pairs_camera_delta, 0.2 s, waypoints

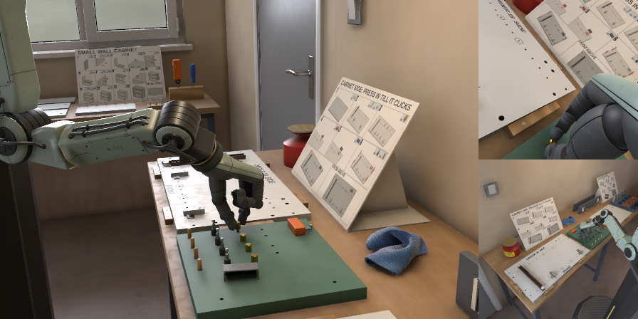R -4 122 1097, 9 94 32, 78 -27 57, 0, tips 19 43 148, 22 69 150, 8 52 81, -13 48 72. Base. Camera 457, -4 -96 -28

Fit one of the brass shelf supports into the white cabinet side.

position x=+0 y=-27 z=-5 grip=+1 thumb thumb_x=+1 thumb_y=+9 thumb_z=-3 index index_x=+1 index_y=-8 index_z=-3 middle middle_x=+0 middle_y=+0 middle_z=-3 ring ring_x=+0 ring_y=+1 ring_z=-3 | base forward=+0 left=+0 turn_left=+0.0
